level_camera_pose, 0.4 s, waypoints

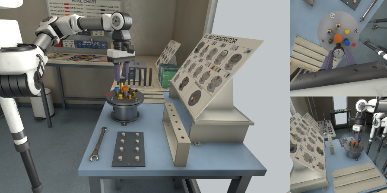R -92 215 687, 0 100 0, -71 0 -70, 34. Camera 1237, 2 40 92, 100 -5 0
R477554422500600500429500430034

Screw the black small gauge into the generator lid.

R477554422500600500400500502024
